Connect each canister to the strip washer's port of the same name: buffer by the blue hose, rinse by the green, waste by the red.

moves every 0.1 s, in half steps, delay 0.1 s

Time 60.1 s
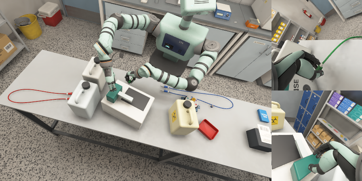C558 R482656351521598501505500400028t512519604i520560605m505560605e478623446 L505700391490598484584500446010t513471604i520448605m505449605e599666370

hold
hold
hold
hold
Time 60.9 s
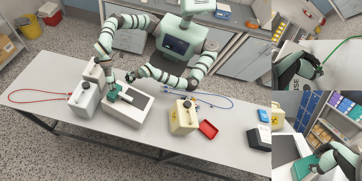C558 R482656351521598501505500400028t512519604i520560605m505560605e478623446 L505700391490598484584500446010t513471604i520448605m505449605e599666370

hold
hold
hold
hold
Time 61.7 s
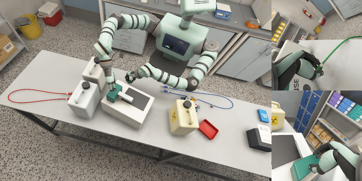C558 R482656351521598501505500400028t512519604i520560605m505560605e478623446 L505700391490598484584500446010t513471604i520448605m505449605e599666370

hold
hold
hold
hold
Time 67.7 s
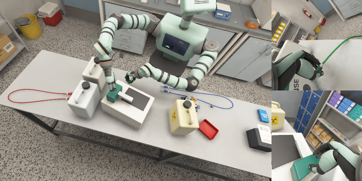C558 R482656351521598501505500400028t512519604i520560605m505560605e478623446 L505700391490598484584500446010t513471604i520448605m505449605e599666370

hold
hold
hold
hold
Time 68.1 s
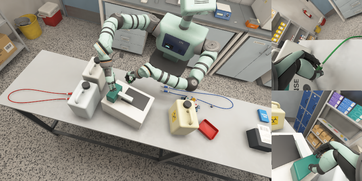C558 R482656351521598501505500400028t512519604i520560605m505560605e478623446 L505700391490598484584500446010t513471604i520448605m505449605e599666370

hold
hold
hold
hold
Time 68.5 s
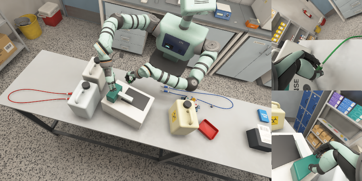C558 R482656351521598501505500400028t512519604i520560605m505560605e478623446 L505700391490598484584500446010t513471604i520448605m505449605e599666370

hold
hold
hold
hold
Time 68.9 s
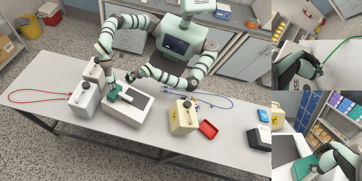C558 R482656351521598501505500400028t512519604i520560605m505560605e478623446 L505700391490598484584500446010t513471604i520448605m505449605e599666370

hold
hold
hold
hold
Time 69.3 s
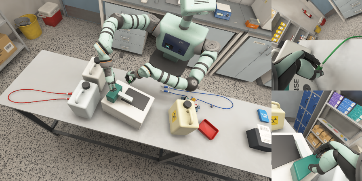C558 R482656351521598501505500400028t512519604i520560605m505560605e478623446 L505700391490598484584500446010t513471604i520448605m505449605e599666370

hold
hold
hold
hold
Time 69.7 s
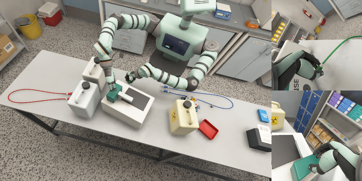C558 R482656351521598501505500400028t512519604i520560605m505560605e478623446 L505700391490598484584500446010t513471604i520448605m505449605e599666370

hold
hold
hold
hold
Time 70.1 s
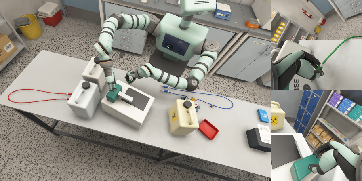C558 R482656351521598501505500400028t512519604i520560605m505560605e478623446 L505700391490598484584500446010t513471604i520448605m505449605e599666370

hold
hold
hold
hold
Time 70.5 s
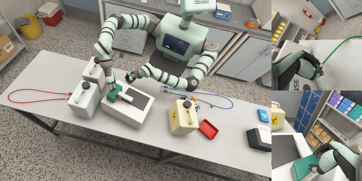C558 R482656351521598501505500400028t512519604i520560605m505560605e478623446 L505700391490598484584500446010t513471604i520448605m505449605e599666370

Lt502482493m500512494
hold
hold
hold
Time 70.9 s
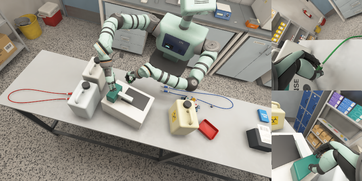C558 R482656351521598501505500400028t512519604i520560605m505560605e478623446 L505700391490598484584500446010t513471604i520449604m507449605e599666370

hold
hold
hold
hold
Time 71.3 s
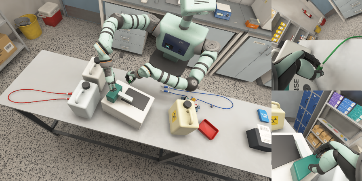C558 R482656351521598501505500400028t512519604i520560605m505560605e478623446 L505700391490598484584500446010t513471605i520449604m507450605e599666370

hold
hold
hold
hold
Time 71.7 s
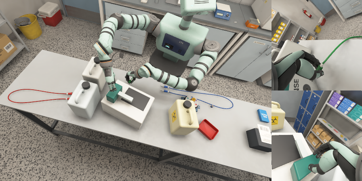C558 R482656351521598501505500400028t512519604i520560605m505560605e478623446 L505700391490598484584500446010t513471605i520449604m507450605e598666370

hold
hold
hold
hold
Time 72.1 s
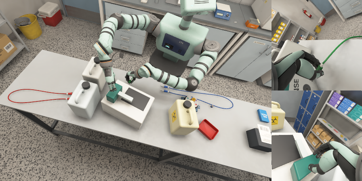C558 R482656351521598501505500400028t512519604i520560605m505560605e478623446 L505700391490598484584500446010t513471605i520449604m507450605e599666370

Lt502481493i499507498
hold
hold
hold
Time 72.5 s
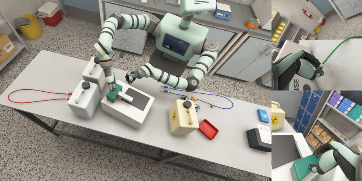C558 R482656351521598501505500400028t512519604i520560605m505560605e478623446 L505700391490598484584500446010t513471605i520449605m507450605e598666370

hold
hold
hold
hold
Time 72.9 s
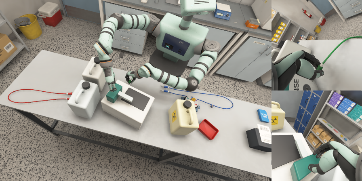C558 R482656351521598501505500400028t512519604i520560605m505560605e478623446 L505700391490598484584500446010t514471605i520449605m507450605e598666370

hold
hold
hold
hold
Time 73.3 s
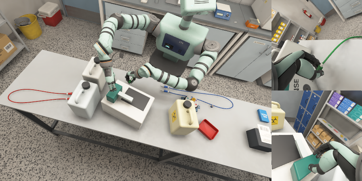C558 R482656351521598501505500400028t512519604i520560605m505560605e478623446 L505700391490598484584500446010t514471605i520449605m507450605e598666370

hold
hold
hold
hold
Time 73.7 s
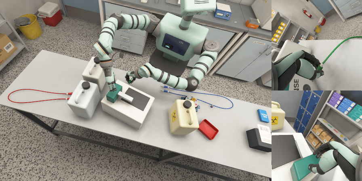C558 R482656351521598501505500400028t512519604i520560605m505560605e478623446 L505700391490598484584500446010t514471605i520449605m507450605e598666370

hold
hold
hold
hold
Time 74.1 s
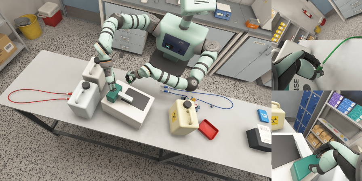C558 R482656351521598501505500400028t512519604i520560605m505560605e478623446 L505700391490598484584500446010t514471605i520449605m507450605e599666370

hold
hold
L508470501498500502500
L512440501494498503500
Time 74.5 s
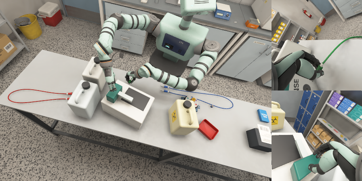C558 R482656351521598501505500400028t512519604i520560605m505560605e478623446 L505700391490598484584500446010t514471605i520449605m507450605e598666370

L516418500492498503500
L518402500492498503500
L518394502492498503500
L518392500492498503500
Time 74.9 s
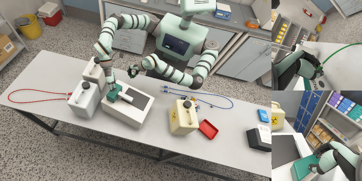C558 R482656351521598501505500400028t512519604i520560605m505560605e478623446 L508681391488597478585499447010t514471605i520449605m507450605e600656367

L520390500489498505500
L520392500489498505500
L518392500492496503500
L518392500492496503500
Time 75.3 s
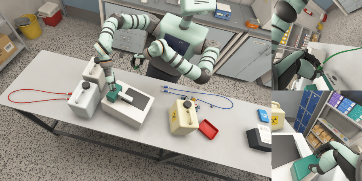C558 R482656351521598501505500400028t512519604i520560605m505560605e478623446 L511657390485594470586497449010t514471605i520449605m507450605e601640366

L518392500490498503500
L520392498489498505500
L520394500489496505500
L520392500489496505500
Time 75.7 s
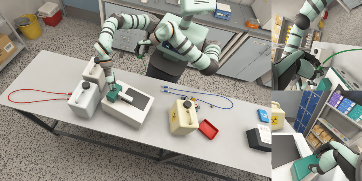C558 R482656351521598501505500400028t512519604i520560605m505560605e478623446 L515634390483591463587496451010t514471605i520449605m507450605e603624369

L518392498490498503500
L518392500490498503500
L518392500489496505500
L520392500489496505500
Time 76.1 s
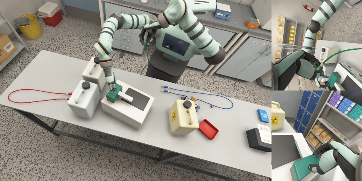C558 R482656351521598501505500400028t512519604i520560605m505560605e478623446 L518610389482587455588495454010t514471605i520449605m507450605e604609375

L520394500489498505500
L520394500489498505500
L520396498489498505500
L521402496489498505500
